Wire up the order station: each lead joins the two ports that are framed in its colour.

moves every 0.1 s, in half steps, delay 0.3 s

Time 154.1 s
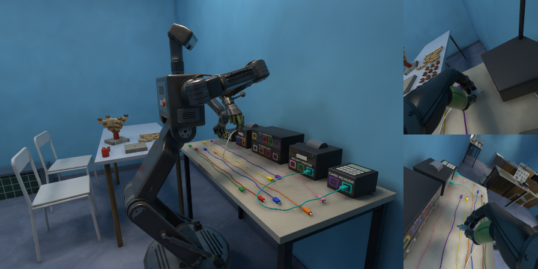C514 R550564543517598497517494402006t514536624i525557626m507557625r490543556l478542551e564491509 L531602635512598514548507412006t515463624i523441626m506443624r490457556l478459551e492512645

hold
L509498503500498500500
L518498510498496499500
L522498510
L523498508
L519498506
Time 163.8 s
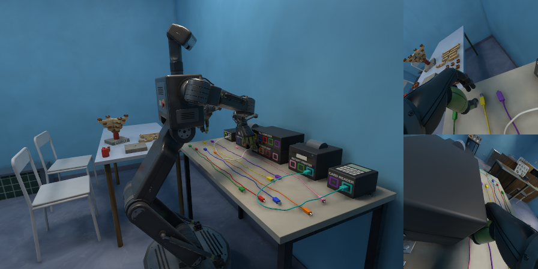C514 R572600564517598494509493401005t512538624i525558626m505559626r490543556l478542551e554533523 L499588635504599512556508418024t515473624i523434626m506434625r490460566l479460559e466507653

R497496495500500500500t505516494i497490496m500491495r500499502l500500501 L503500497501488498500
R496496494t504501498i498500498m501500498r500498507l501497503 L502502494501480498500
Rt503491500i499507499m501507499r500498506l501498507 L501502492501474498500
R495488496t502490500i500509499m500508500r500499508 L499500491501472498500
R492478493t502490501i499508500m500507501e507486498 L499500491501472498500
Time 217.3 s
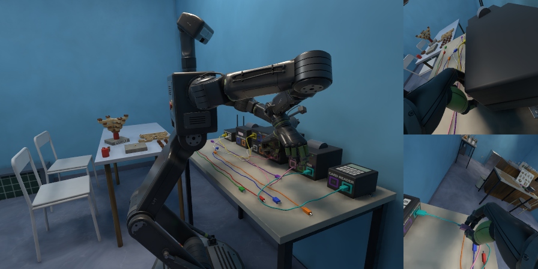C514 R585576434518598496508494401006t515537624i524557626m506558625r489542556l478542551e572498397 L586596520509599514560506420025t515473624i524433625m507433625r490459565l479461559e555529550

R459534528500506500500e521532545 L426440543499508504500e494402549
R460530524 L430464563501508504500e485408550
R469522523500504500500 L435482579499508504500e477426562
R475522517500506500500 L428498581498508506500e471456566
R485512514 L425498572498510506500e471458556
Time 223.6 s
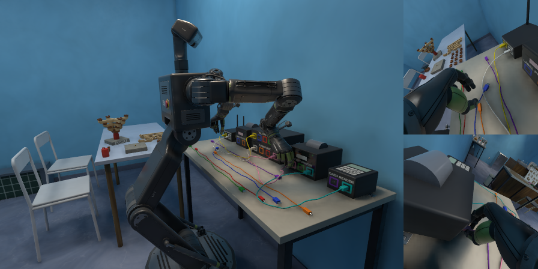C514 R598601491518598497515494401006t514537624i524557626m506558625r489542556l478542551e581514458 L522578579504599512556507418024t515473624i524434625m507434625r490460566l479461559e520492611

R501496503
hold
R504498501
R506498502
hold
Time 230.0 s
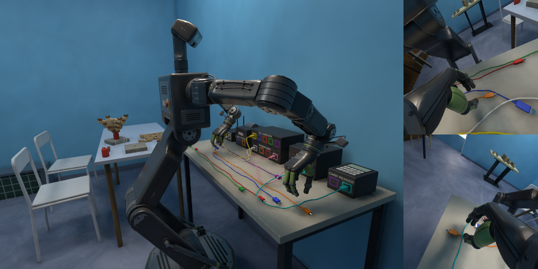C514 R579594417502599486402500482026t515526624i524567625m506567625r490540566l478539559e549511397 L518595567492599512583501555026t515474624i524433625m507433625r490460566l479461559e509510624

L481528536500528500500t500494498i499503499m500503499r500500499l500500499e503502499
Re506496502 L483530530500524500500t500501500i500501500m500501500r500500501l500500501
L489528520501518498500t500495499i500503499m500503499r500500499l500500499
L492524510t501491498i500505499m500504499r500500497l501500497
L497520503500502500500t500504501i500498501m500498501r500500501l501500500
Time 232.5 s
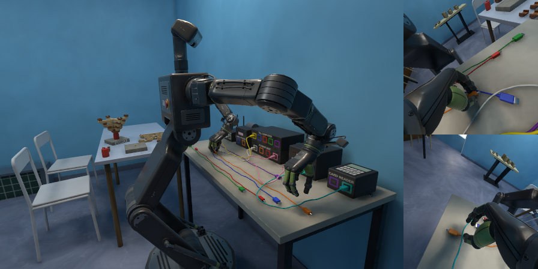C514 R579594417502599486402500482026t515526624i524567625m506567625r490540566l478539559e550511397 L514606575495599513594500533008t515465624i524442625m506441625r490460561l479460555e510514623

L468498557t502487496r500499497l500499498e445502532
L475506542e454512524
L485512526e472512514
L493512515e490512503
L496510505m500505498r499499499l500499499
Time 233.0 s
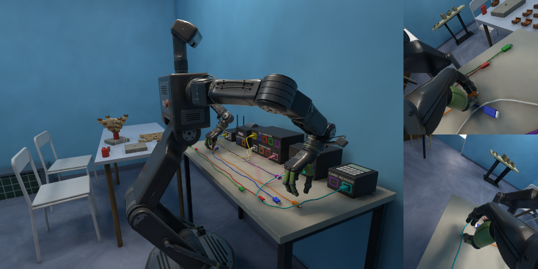C514 R579594417502599486402500482026t515526624i524567625m506567625r490540566l478539559e549511397 L508604587495599512594500533008t515465624i523442625m506441625r490460558l479460553e497514632

hold
Lt501490497i499505498m500504498
Lt500497499i500502499m500502499r501500500
Lt500501500i500499500m500499500r501501501l500501501
Lt500503500i500497500m500497500
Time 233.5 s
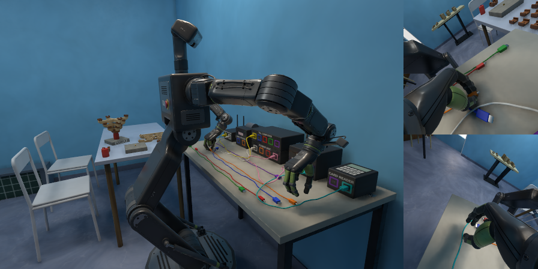C514 R579594417502599486402500482026t515526624i524567625m506567625r490540566l478539559e550511397 L507607590495599513594500533008t515465624i523442625m506441625r490458556l478459551e494517633

Lt500505500i500495500m500495500
hold
Li500496500r500500502l501500502
Lr500500504l500500502
Lm500499500r500501504l501501505
L497494501r499500506l500501503
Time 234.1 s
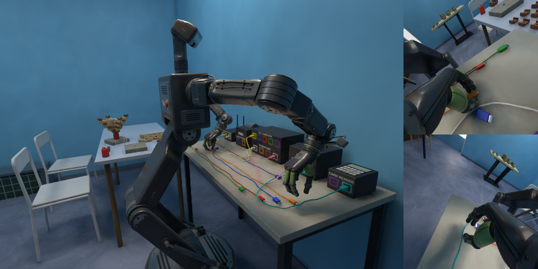C514 R579594417502599486402500482026t515526624i524567625m506567625r490540566l478539559e549511397 L507607590495599513594500533019t515470624i523437625m506436625r491459557l478459552e494517633

L498486499l500500503
L501480492500494500500l500500502
L506476483500486500500r500500502
L508480475500480500500
L510486472500478500500l500500501
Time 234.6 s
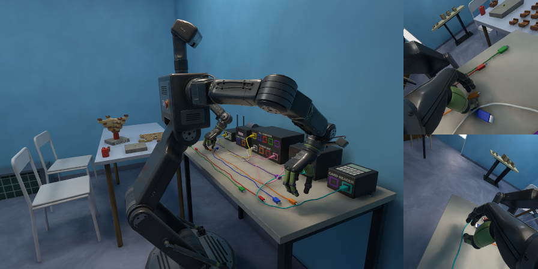C514 R579594417502599486402500482026t515526624i524567625m506567625r490540566l478539559e549511397 L507605589495599513594501534021t515471624i523435625m506435625r490460564l478460557e493516634

L506490475500482500500
L503494484500488500500
L501496492
Ll501501501
hold
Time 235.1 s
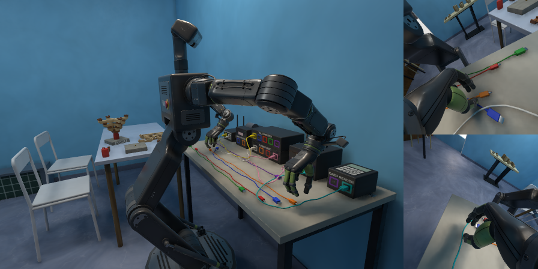C514 R579594417502599486402500482026t515526624i524567625m506567625r490540566l478539559e549511397 L509601583493599512587501549021t515471624i523435625m506435625r490460566l478460559e494516633

hold
R487488533t500503499m500499500
R478480566t501511497i499496499m500495498r500500498l501501499
R473492580t500505499i499499500m500498500r501500500l501500500
R474510576t501511497i499495499m500495498r500500498l500501498
R482512547t502517495i499491498m500492498r500500497l500500497e523496518
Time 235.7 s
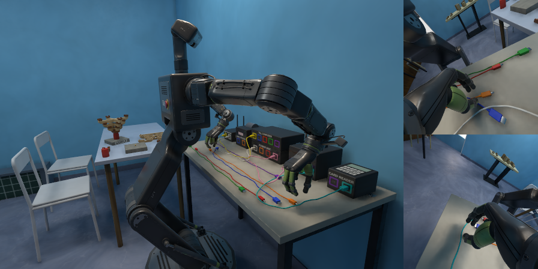C514 R578593419502599486402500482025t515526624i524567625m506567625r490540566l478539559e550511397 L510601582492599512586501550021t515471624i523435625m506435625r490460566l479461560e494516633

Rt500499501i501500500m500499500r500500501l500500501
Rt500503500i500498500m500497500r500500499l501500500
Rt498485505i501506502m500506503r500500502l500500502
Rr500500501l500500501
Rt499490502
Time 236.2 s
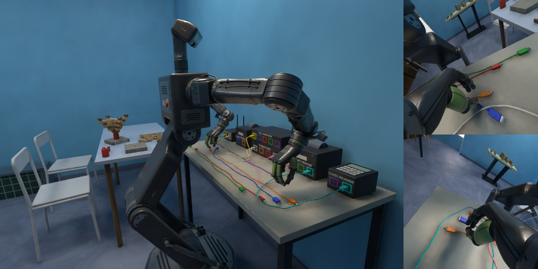C514 R574594434502599486402500482000t517543620i523559623m506559623r490540563l479539557e555510402 L510601582492599512586501550021t515471624i523435625m506435625r490460566l479461560e495515633

Rm500502500r500500501
R500496500
hold
hold
hold
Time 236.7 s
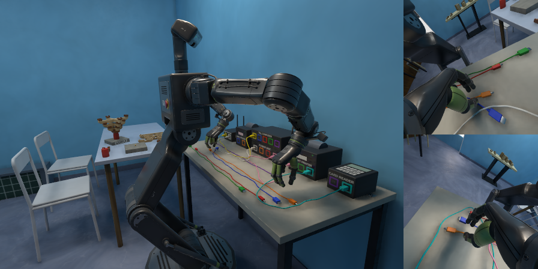C514 R573594434502599486402500482021t515529624i524565625m506565626r490540566l479539559e555510402 L510601582492599512587501550021t515471624i523435625m506435625r490460566l479461560e495516633

R500508494500498500500 L494502511
R505520485500496500500 L493508521
R508534475501494498500 L492516523
R510542472503492499500 L494520519501500498500
R507538479502494501500 L494522511
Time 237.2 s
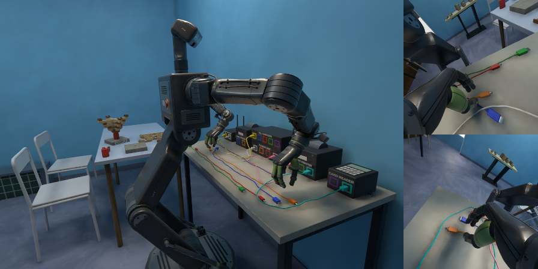C514 R574595433502599486402499481021t515528624i524565625m506565625r490540566l479539559e555510402 L509602584492599512587501550021t515471624i523435625m506435625r490460566l479461560e494515633

R503530492 L496522505
R498522499 L497516501
R496514499e501514503 L496508499
R496508499e498512499 L496504499
L496504499
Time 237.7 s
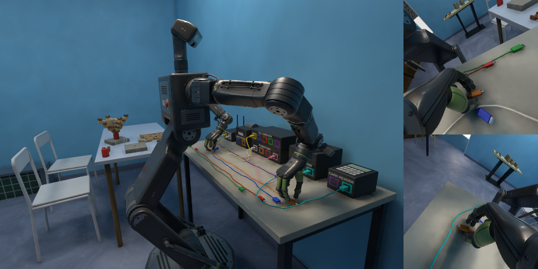C514 R576606428503599487403500477021t515528624i524565625m506565625r490540566l479539559e557513404 L508607587493599512587500550021t515471624i523435625m506435625r490460566l479461560e492518634

R497500501
Lm500498502
Lm500497502
Rm500501501
Rt500505500i500495500m500497501 Lt500496500i500505500m500502502
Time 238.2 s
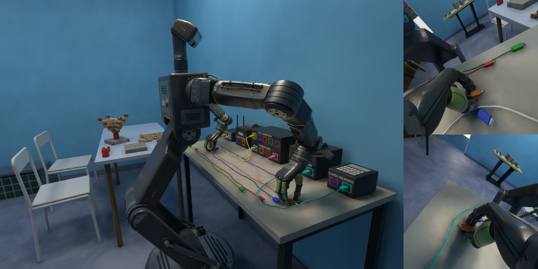C514 R576607427503599487403500477021t515528624i524565625m506564625r490540566l479539559e557515404 L508608587493599512587500550020t515471624i523435625m506437624r490460566l479461560e492519634

Rm500496501 Lm500503501
Rt500505500i500495500 Lt500496500
Rt500504500i500494500m500495500 Lt500496500i500505500m500504500
Rt500504500i500495500m500495500 Lt500496500i500505500
Rt500504500m500495500 Lt500496500i500505500m500504501
Rt500501499m499500500 Lt500501500i500500499m500503501
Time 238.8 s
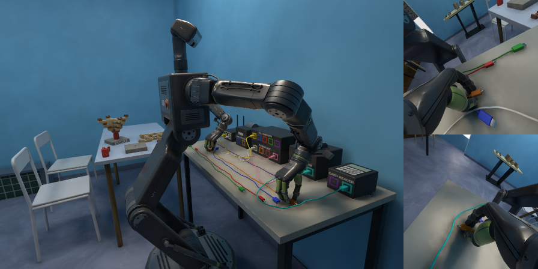C514 R576607427502599487403500477013t515533624i524560625m506562625r490540566l479539559e557515404 L508608586493599512587500550013t515468624i523440625m506439625r490460566l479461560e492519634

Rt501510497i499494498m499496498r500500499l500500499 Lm500503501
Rt502520493i498489496m499492496r500500497l501500497 Lt501493498i499504499m500501500
Rt503526489i497486494m500489494 Lt502482495i499510498m500504498r500499498l500499498
Rm500489495r500500497 Lt503474491i498514496m499508496r500500497l501500497
Rr500500497l501500498 Lt503474489i497515494m499510495
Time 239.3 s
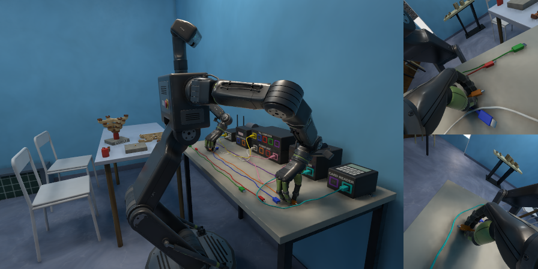C514 R576607427503599487403500477009t515534624i524557626m506558625r490540566l479539559e557515404 L508608586493599512587500550010t515468625i524442625m506443625r490460566l479461560e492519634

R500498500l500500498 L499502504t503474489m499511495r500500497l501500497
R500490500t503524490r500500497l500500498 L499492504r500500497
R498480499r500500497l500500498 L499480502l500500498
R497466503 L500462500500502500500r500500497l500500498
R496454507498496499500i496486495r500501497l500501498 L502446501500508500500t502481493i498512496m500507497l500500498
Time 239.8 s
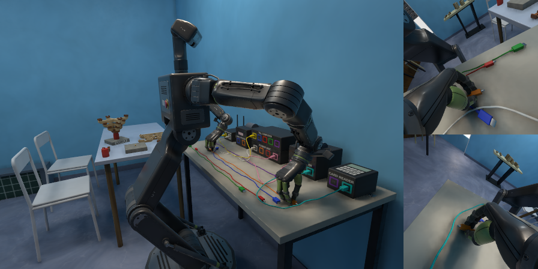C514 R576607427503599487403500477006t515536624i525557626m507558624r490540561l479539555e557515404 L508608586493599512587500550006t515464624i524443626m506443624r490460563l479461557e492519634

R495438521498486499500 L510428501500520500500r500499497l500499498
R493424538498474499500 L519414500502530501500l500499498e523452493
R491418545498470499500t503521492i498486495r499501499l500501499e505488504 L523410499501534503500t503480492i498513495m499508496r500499498e530446487
R492418548498468499500t503524491i498485494e511480510 L523410499501536503500t503477491i497514494m499510495l500499499e518468491
R490420547497468501500t504525490m499488495r500501499l500501499e515476518 L523418501501536503500t503475490i497515494m499511495r499499499l500499499e524456485
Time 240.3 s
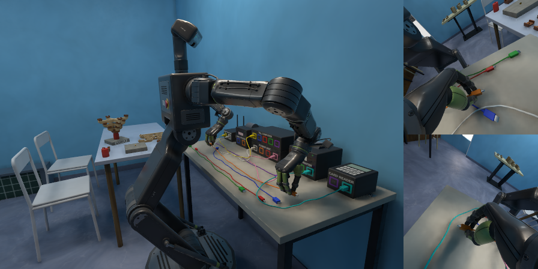C514 R576597429504599487404500472006t514536624i523557626m507558625r490541557l479540552e555512402 L509596587494599512590500543006t515464624i524443626m507443625r491460559l479460553e492513635

R490422547497468501500r500502499l500501499e523476525 L521428501501536503500t503474489i496515494
R490432547497470501500i496485494 L523436499502536501500t503477491i497514495m499510495r499499499l500499499
R492444548498470499500 L527446501502536501500t503481493i497511496m499508496r500499499
R490454556497468501500e535468541 L529466501501534503500
R489464564497468501500e541454558 L530486500501534503500r500499499e535480472
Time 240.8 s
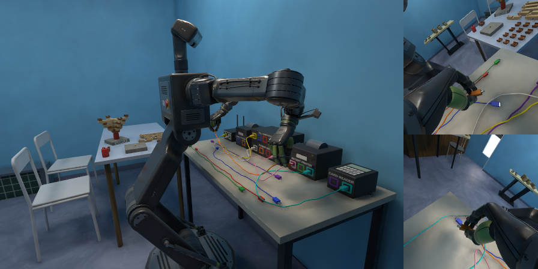C514 R574576442508599487417499445006t514536624i525556626m507558625r490542556l478541551e558507404 L516573587497599515599501511006t514464624i525443626m507443625r490459557l478459551e498499631

R488478572498468499500e545454572 L531496502502536501500e534472467
R488492574498468499500e543468580 L529500501502536501500e534480469
R488498568499468502500e537472578 L530512500502536501500
R489498558499468502500e527472575 L530526500502536501500
R490498554498468499500e523478569 L525540500502536501500
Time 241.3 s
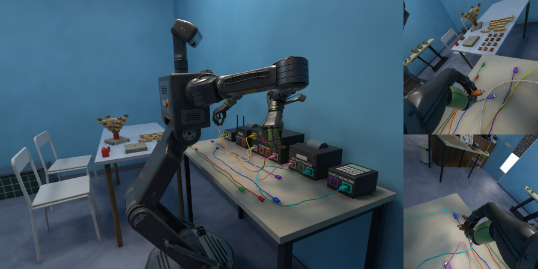C514 R572565458512599488437498422006t514536624i525556626m507557625r490543556l478542551e568497418 L525566587501599516597503477006t515464624i525443626m507443625r490457556l478458551e507492624

R490498554500468500500e519490568 L523552501502536501500
R489498558500468500500e517486569 L521564501500534500500t503479492i497512495
R489498558500468500500e510474577 L520574498500534500500
R490498556498468499500e507476574 L521580501502536501500t503477491i497514495m498510495
R491498552497468501500e505490565 L523582501502536501500t503475490m498511495
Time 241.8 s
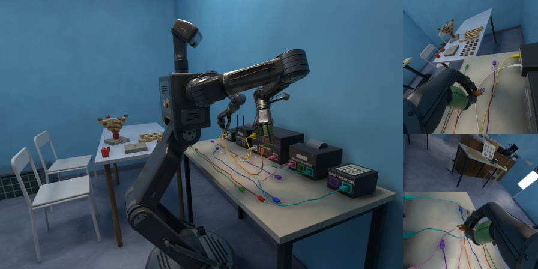C514 R570565475515598490464496407006t514536624i525556626m507557625r490543556l478542551e576491438 L534575587506598517584504445006t515464624i525443626m507443625r490457556l478458551e515495617

R492498548499468502500e502494558 L528572503500530500500t503473489i496515494e516552484
R493498544500470500500e496482556 L533556507500524500500m500512494
R493498540500472500500e492478554 L534534512500514500500i496515494
R493498533498476499500e493484544 L532516513
R495498521500482500500 L524506510t504477491i497514495m498510495
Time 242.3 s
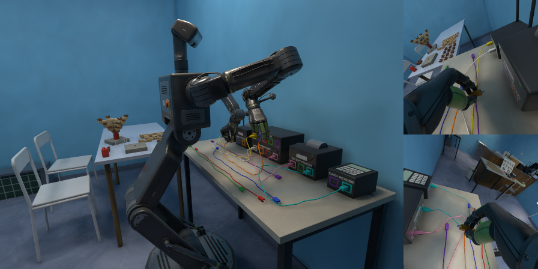C514 R568565490517598494494495400006t514536624i525556626m507558625r490543556l478542551e577486457 L541596587510598515562506422006t514464624i525444626m506443625r490457556l478458551e522508612

R497498509500486500500 L517502506501500498500t503481493i497512495m498508496
R497498503 L509498503
L502498501
Lt503480493
hold
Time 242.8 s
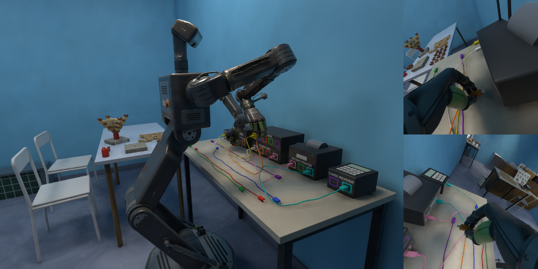C514 R568565498518598496515494401006t514536624i525556626m507558625r490543556l478542551e576483467 L549602590511598514557506418006t514464624i524443626m506443625r490457556l478458551e523512609

hold
hold
R499498497
R497498497
hold
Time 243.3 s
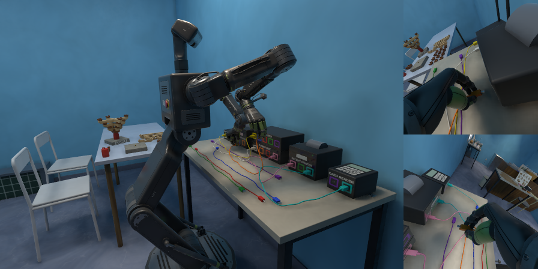C514 R568565498518598497515494401006t514536624i525556626m507558625r490543556l478542551e576483467 L549602590511598514557506418006t514464625i524444626m506443625r490457556l478458551e523512609

hold
hold
L509498505500502500500
L517496512500504500500
L521496511
L522498510500502500500
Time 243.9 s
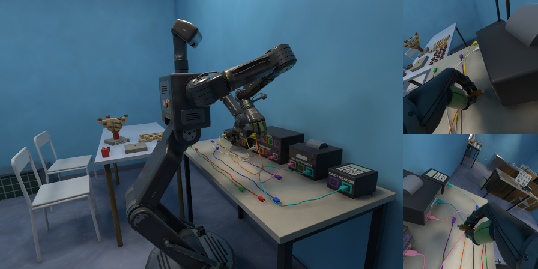C514 R567565498518598497515494401006t514536624i525556626m507558625r490543556l478542551e576483467 L549602590511598514557506418006t514464625i524444626m506443625r490457556l478458551e523512609

L519498506
L513498504
L508496503
L503494499
L503492497t504477491i497513495m500509495
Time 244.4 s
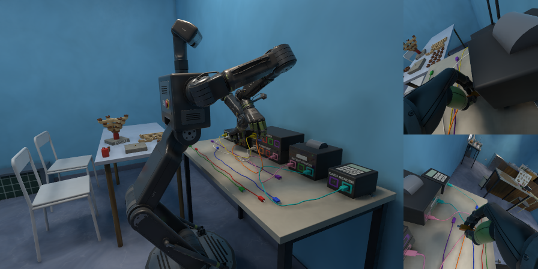C514 R567565498518598497515494401006t514536624i525556626m507558625r490543556l478542551e576483467 L555602593511598514555506417006t514464625i524444626m506443625r490457556l478458551e524512609

L503494497t504475490i497514495m500511495
L504496499t503480493i498512496m500508497
L504498501t503478492i497513495m499509496
L504498501t504475490i497515494m499511495
L506498502t504473489i496516494m499512494
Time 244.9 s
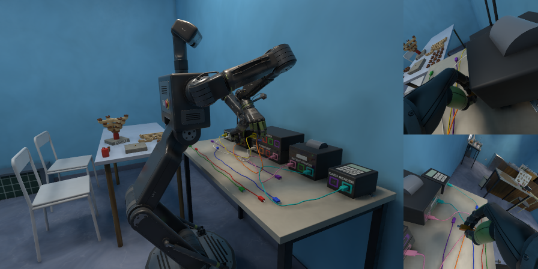C514 R567565498518598497515494401006t514536624i525556626m507558625r490543556l478542551e576483467 L556601593511598514555506417006t514464624i524443626m507443625r490457556l478458551e524511608

hold
hold
L508498501i496516493
L513496500
L515496499
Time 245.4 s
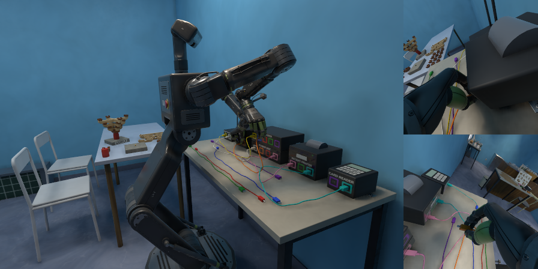C514 R567565498518598497515494401006t514536624i525556626m507558625r490543556l478542551e576483467 L557601593511598514555506417005t514464624i524443627m507443625r490457556l478458551e524511608

L517496499
R501500498 L517496499
L517496499
L516498501
L515498505
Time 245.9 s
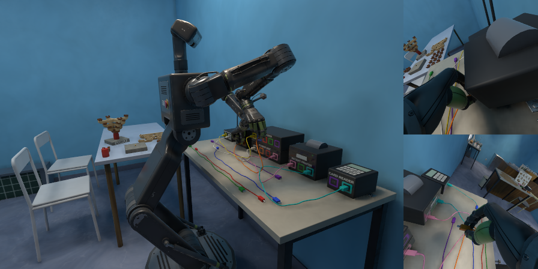C514 R567565498518598497515494401006t514536624i525556626m507558625r490543556l478542551e576483467 L558601593510599514555506417006t514463624i523442627m507443625r490457556l478458551e525512607

L515498507
L515498507
hold
hold
L506498502501500498500
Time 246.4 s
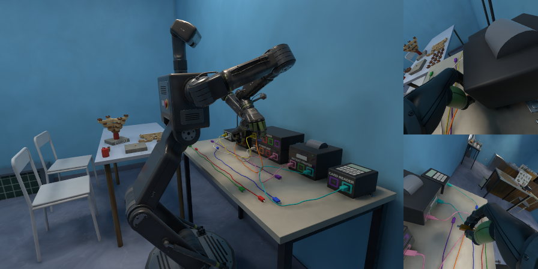C514 R567565498518598497515494401006t514536624i525556626m507558625r490543556l478542551e576483467 L559601594509599514555506417005t513462624i523442627m507442625r490457556l478458551e525512607

L496498499500500500500t504483493i499512495m499508496r500501502l500501501
Lt503498498i500501498m499499499r500501504l501502505
R498498499 L497498497t501508500i500492499m500493500r500502508l501503506
L495488496t502510500i500492499m500492500r500501505l501502507
R496498501 L491478497t501511501i500492499m500492500
R494506513 L477468494t500505501i500497500m500497501r500500502
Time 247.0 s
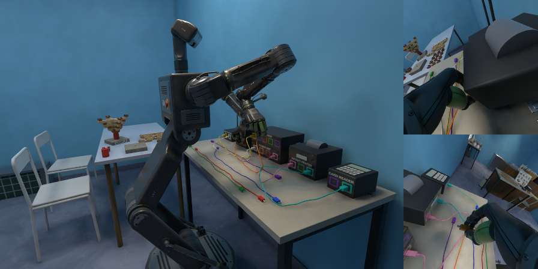C514 R568565498518598496515494401006t514536624i525556626m507558625r490543556l478542551e576483467 L558601594509599513555506417006t514463624i524442626m506442625r490458557l478459552e525512608

R492518529 L460462493m500499500r500500502
R491530545 L436462497499500502500t500499500i500501500m500501500r500500502l500500501
R488538559 L415464507i500501500r500500502
R486540565501502498500 L413476534499500502500
R486538567 L421488560499498504500
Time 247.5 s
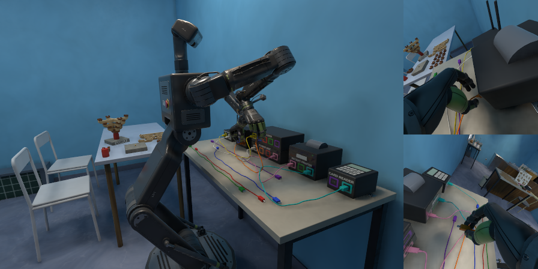C514 R567567501518598496515494401006t514536624i525556626m507558625r490543556l478542551e576485471 L554595592509599514555506417026t515474625i524433625m506433626r490459564l479461559e523507610

R485532569 L424494569
R487526570 L424496569499498504500
R487522570 L417496563e420484549
R485524569e481552549 L414494555499500504500e407498549
R488536559e488578536 L421494545e403518543
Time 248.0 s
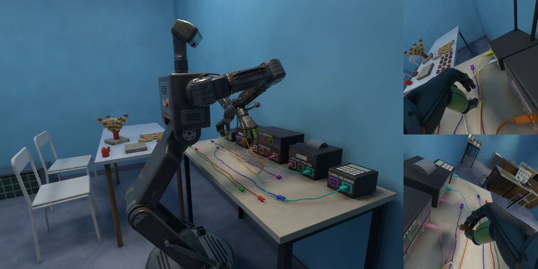C514 R564578519519598496514493401006t514536624i525556626m507558625r490543556l478542551e574495489 L532590603507599513555507417024t515473624i524434625m506434625r490459566l479461560e507501625

R492552548503502499500e487590527 L430496538501498503500e408526534
R495560540e482590523 L447494526501498503500e422522524
R498562537e476584521 L465494518
R511550531e478566516 L480496508
R523532525e482548509
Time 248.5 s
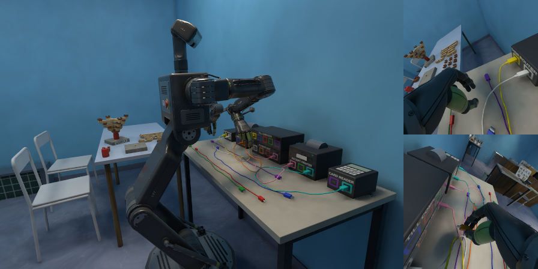C514 R561588536519598496513493401006t514536624i525556626m507558625r490543556l478542551e569512502 L510589619505599511556507417024t515473624i524434625m506434625r490459566l479461560e481503638

R528518518e488534504
R526508511e492528499
R519504506e494520498
R514500503e496512499
hold
